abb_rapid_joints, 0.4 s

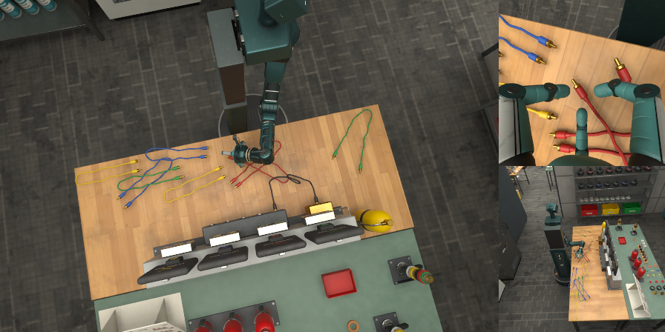R joints 107 15 96 -69 -102 -120, -179 -284 61, -38 28 -88, 88 -17 -43, 41, tips 0 -28 137, 25 14 137, -26 15 137. Torso joints 639. Base. Camera -153 -564 1482, 3 14 -99, 98 -21 0
MoveAbsJ [106.9,14.6,96.4,-69.2,-101.5,-119.5], vmax, fine, tool0;
g_MoveTo 41.2;
Set_thumb [0.0,-28.4,137.2];
Set_index [25.0,14.4,136.9];
Set_middle [-25.5,14.7,136.7];
Set_torso [639.4];
Set_base [0.0,0.0,0.0];

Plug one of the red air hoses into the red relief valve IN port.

MoveAbsJ [102.5,20.6,77.6,-78.9,-110.4,-94.3], vmax, fine, tool0;
g_MoveTo 33.9;
Set_thumb [0.0,-31.4,139.0];
Set_index [17.3,10.0,133.7];
Set_middle [-17.7,10.2,133.7];
Set_base [0.1,0.0,0.0];
